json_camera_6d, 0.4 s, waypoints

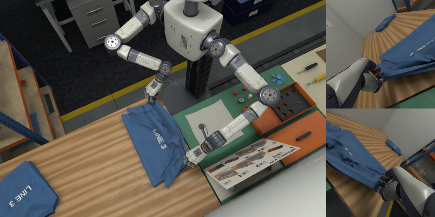R -56 -59 1449, -5 50 86, -70 60 -39, 0, tips 18 46 121, 23 61 125, 4 60 124, -13 55 122, -28 57 109. L 147 273 1286, -7 47 88, 88 -38 28, 0, tips 17 -44 122, 22 -60 125, 4 -58 125, -12 -53 122, -28 -55 109. Base. Camera 2201, -4 -42 -91
{"right": {"position": [-0.056, -0.059, 1.449], "rotation": [0.711, 0.624, -0.325, -0.702, 0.598, -0.387], "gripper": 0.000, "thumb": [0.018, 0.046, 0.121], "index": [0.023, 0.061, 0.125], "middle": [0.004, 0.060, 0.124], "ring": [-0.013, 0.055, 0.122], "little": [-0.028, 0.057, 0.109]}, "left": {"position": [0.147, 0.273, 1.286], "rotation": [-0.467, -0.794, 0.390, 0.881, -0.381, 0.280], "gripper": 0.000, "thumb": [0.017, -0.044, 0.122], "index": [0.022, -0.060, 0.125], "middle": [0.004, -0.058, 0.125], "ring": [-0.012, -0.053, 0.122], "little": [-0.028, -0.055, 0.109]}, "base": [0.000, 0.000, 0.000]}

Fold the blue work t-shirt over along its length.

{"right": {"position": [-0.076, -0.082, 1.386], "rotation": [0.735, 0.600, -0.314, -0.670, 0.573, -0.473], "gripper": 0.000, "thumb": [0.018, 0.066, 0.110], "index": [0.020, 0.043, 0.118], "middle": [0.004, 0.054, 0.122], "ring": [-0.013, 0.056, 0.122], "little": [-0.028, 0.057, 0.109]}, "left": {"position": [0.125, 0.251, 1.222], "rotation": [-0.466, -0.794, 0.390, 0.872, -0.337, 0.356], "gripper": 0.000, "thumb": [0.019, -0.067, 0.110], "index": [0.020, -0.042, 0.118], "middle": [0.005, -0.050, 0.121], "ring": [-0.012, -0.053, 0.122], "little": [-0.028, -0.055, 0.109]}, "base": [0.000, 0.000, 0.000]}
